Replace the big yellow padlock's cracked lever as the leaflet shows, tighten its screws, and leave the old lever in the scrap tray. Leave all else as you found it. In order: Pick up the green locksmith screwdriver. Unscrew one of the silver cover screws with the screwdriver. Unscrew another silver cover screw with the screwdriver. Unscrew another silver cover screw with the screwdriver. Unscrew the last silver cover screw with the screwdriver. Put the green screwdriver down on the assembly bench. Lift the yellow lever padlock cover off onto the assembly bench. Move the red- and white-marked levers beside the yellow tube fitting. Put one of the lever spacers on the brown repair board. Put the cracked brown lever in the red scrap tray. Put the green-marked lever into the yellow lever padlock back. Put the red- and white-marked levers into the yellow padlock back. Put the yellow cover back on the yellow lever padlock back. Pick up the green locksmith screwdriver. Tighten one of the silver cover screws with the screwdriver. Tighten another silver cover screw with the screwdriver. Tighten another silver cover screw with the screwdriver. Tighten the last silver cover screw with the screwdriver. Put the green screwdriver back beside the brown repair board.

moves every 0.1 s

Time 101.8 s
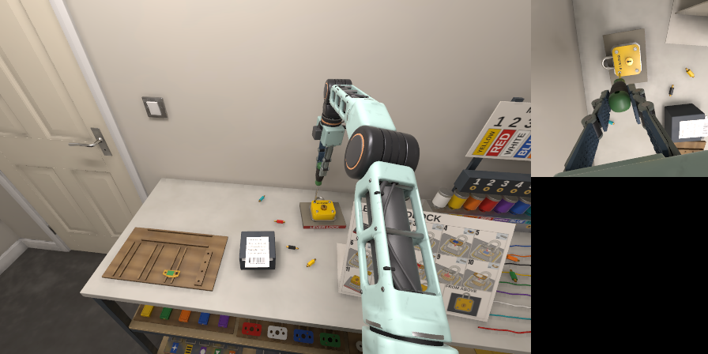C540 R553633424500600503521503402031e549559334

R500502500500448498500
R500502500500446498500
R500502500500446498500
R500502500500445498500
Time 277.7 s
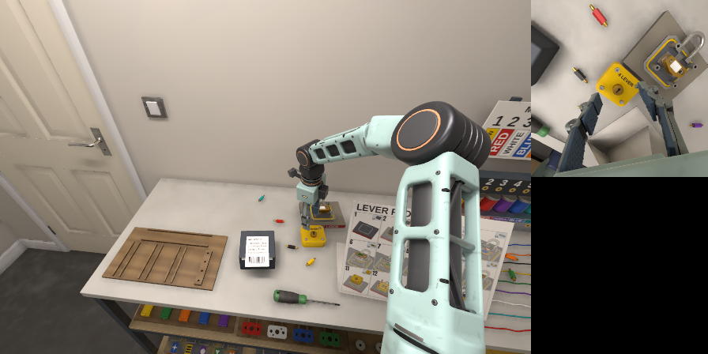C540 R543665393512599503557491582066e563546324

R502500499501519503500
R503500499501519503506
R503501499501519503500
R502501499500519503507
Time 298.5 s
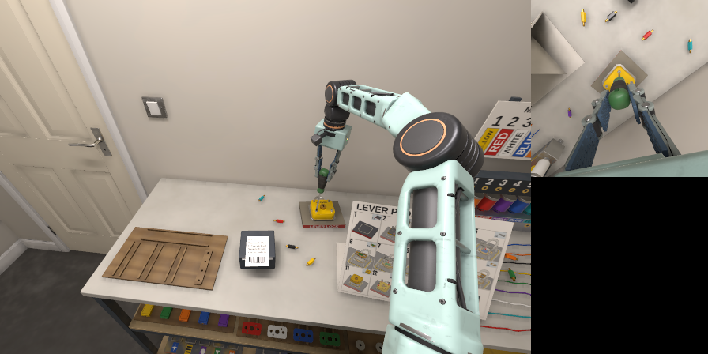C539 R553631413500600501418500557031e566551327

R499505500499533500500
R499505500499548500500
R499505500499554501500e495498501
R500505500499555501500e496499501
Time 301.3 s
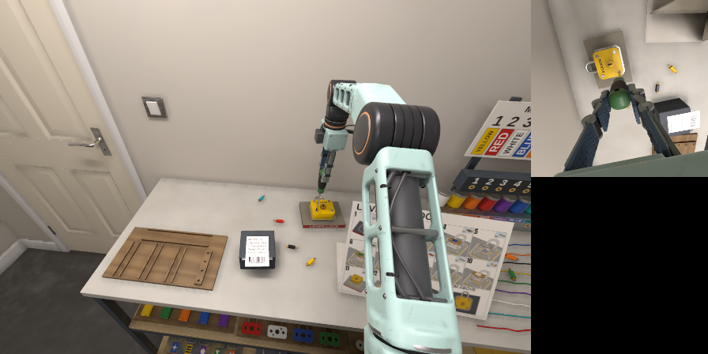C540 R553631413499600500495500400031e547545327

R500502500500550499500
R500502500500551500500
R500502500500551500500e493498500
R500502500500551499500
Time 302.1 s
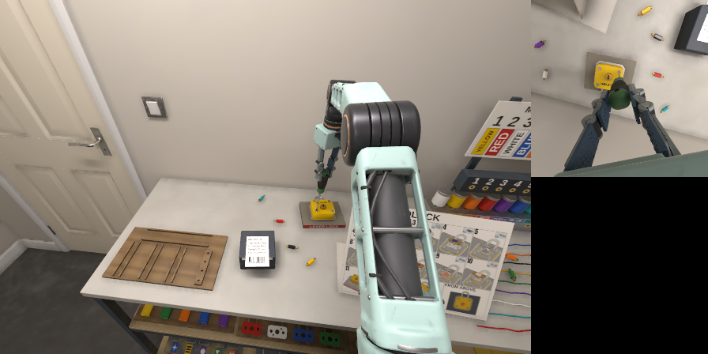C540 R553631413500600500411500455031e541544327

R501480500500492500500
R500484500500475500500
R500495500500455500500
R500500500500446500500
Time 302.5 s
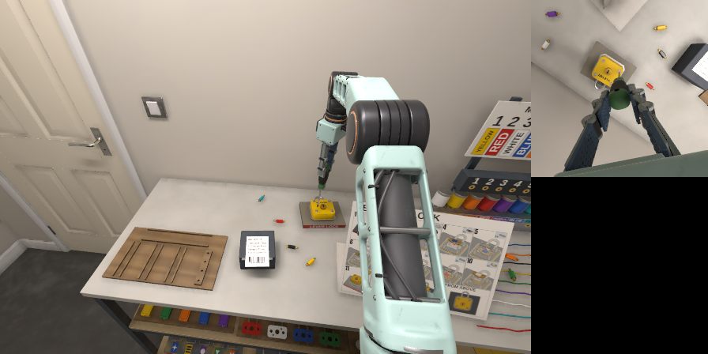C540 R553626413500600500441500419031e543543326

R500499500500445500500
R499499500501445500500
R500500500501444500500
R500500500500444500500
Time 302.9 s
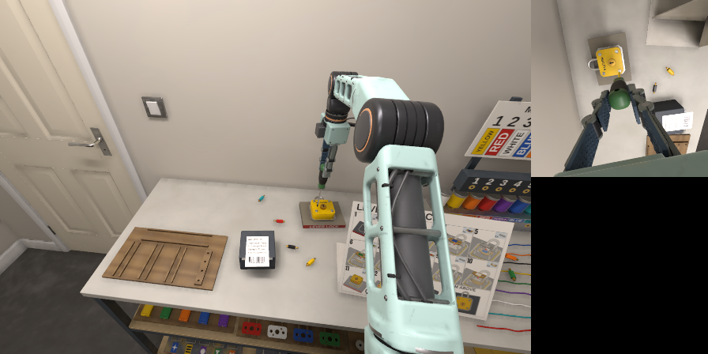C540 R553625413500600500520500402031e547543326

R501500500500445500500
R500500500500445500500e512502500
R500500499500446500500
R500500500500445500500
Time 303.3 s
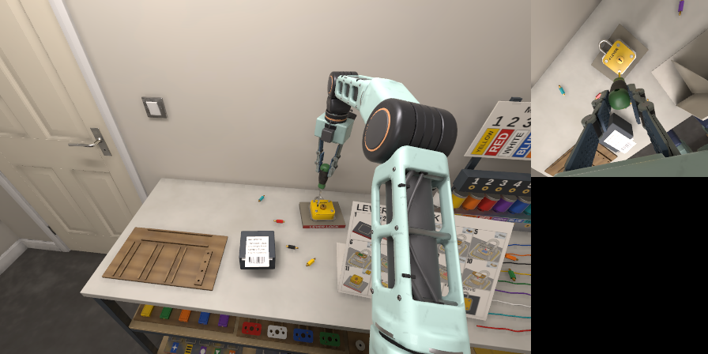C540 R553626413500600500586500449031e551544326

R499500500500445500500
R500500500500445500500
R500499500501445500500
R500499500501444500500
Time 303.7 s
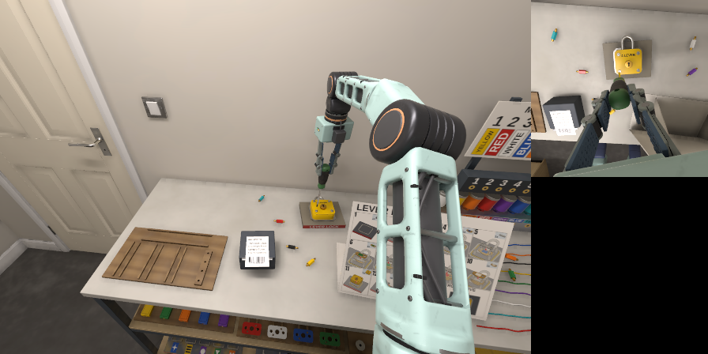C540 R553626413500600500595500530031e554545326

R500499500500445500500
R500501500500445500500
R500501500500445500500
R500500499500444500500e511505499
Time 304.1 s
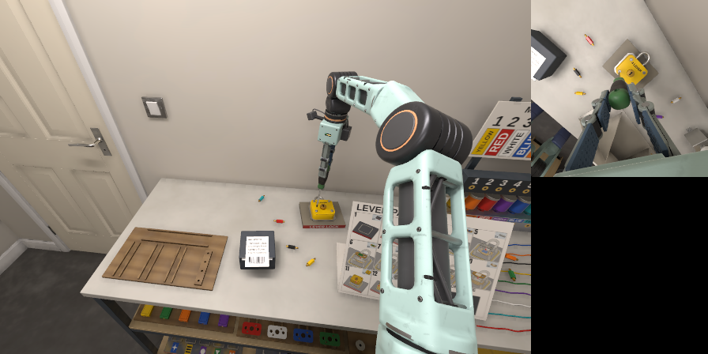C540 R553626413500600499541500591031e558547326

R500499500501445500500
R500500500501445500500
R500500500500449500500
R500500500500468500500
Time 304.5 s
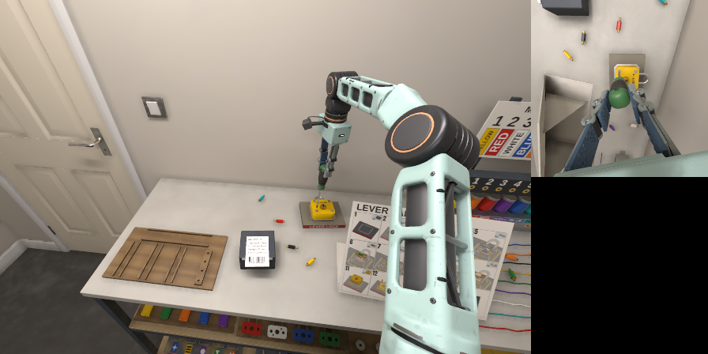C540 R553626413500600500467500594031e562548326

R500500500500489500500
hold
R499499500500500500500
R500500500500498500500
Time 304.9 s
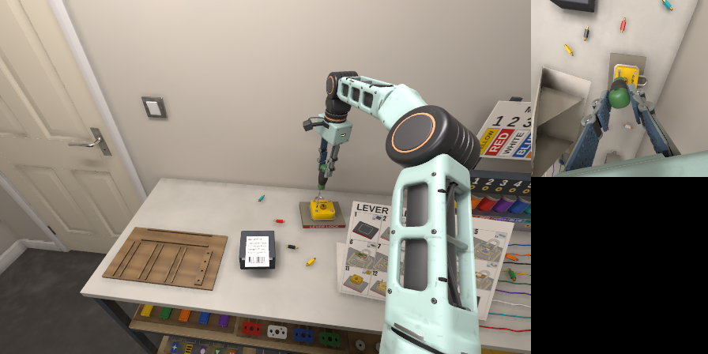C540 R553626413500600500462500593031e562548326

R500506500500492500500
R500512500500488500500
R500513501500491500500
R500509500500500500500
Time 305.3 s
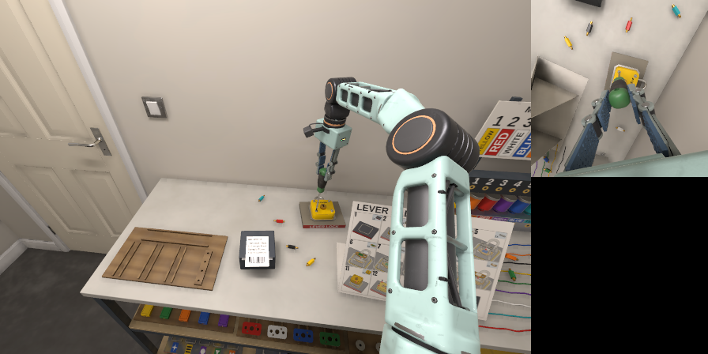C540 R553630413500600500451500587031e563550326

R500505499500519500500
R499502499500537500500
R499502500500546500500
R499502501500547500500
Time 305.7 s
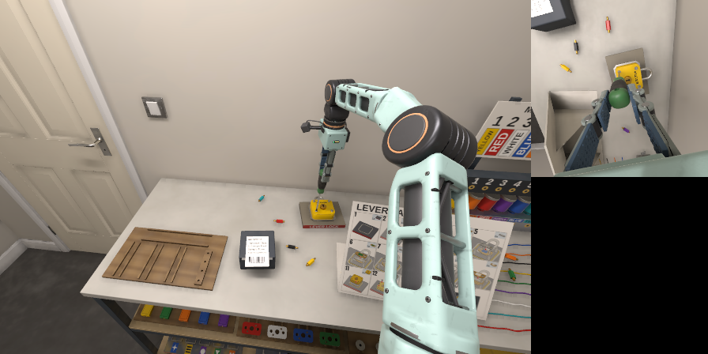C540 R553630413501600500504500600031e561548326

R499502501500547501500
R499502501500547501500
R499502500500547501500e496498500
R499502500500547500500
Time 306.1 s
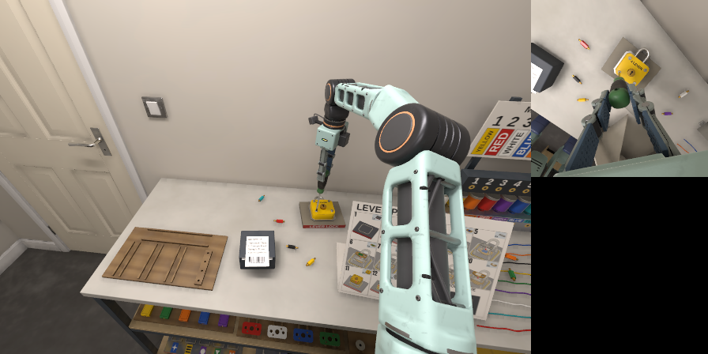C540 R553630413501600500568500573031e558547326

R500502501500547501500
R500502501500544501500
R499502501500527500500
hold
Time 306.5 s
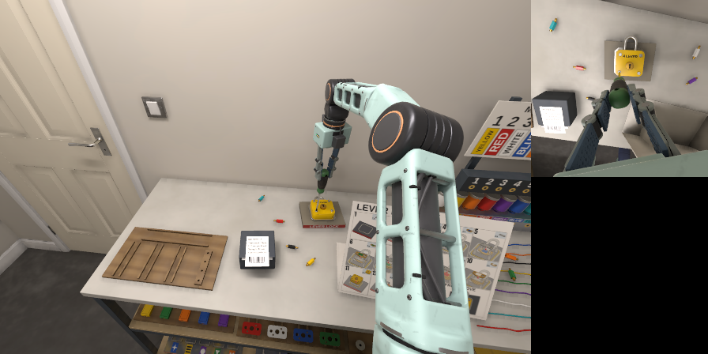C540 R553630413501600499595500530031e555547327

hold
hold
R489502497503500494500
R476503493505500487500
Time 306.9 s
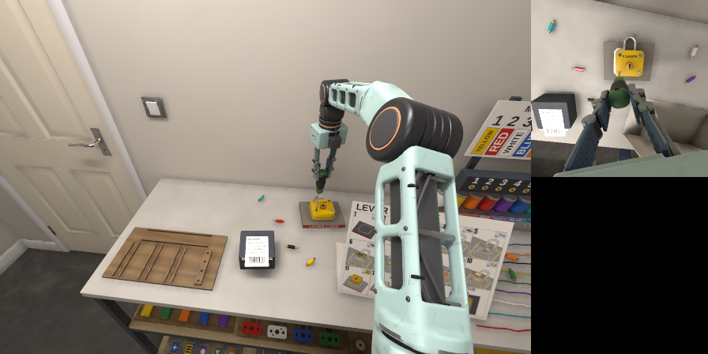C540 R549630412507600502595493530031e552544326

R471505491505499483500
R475506492504499485500
R486504495502500493500
R497502499500500499510
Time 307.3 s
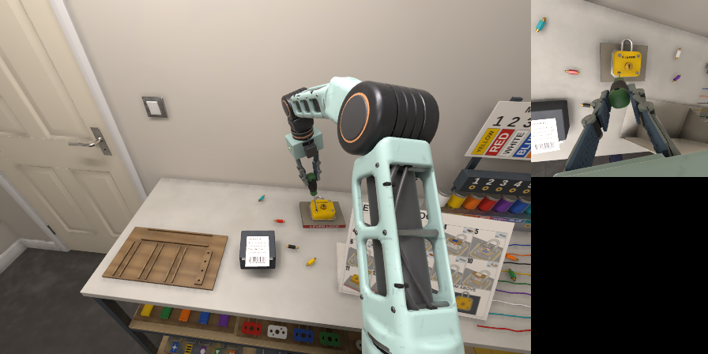C540 R541632409526596509592473529031e540537321

R501501500499500502507
hold
hold
R500500500
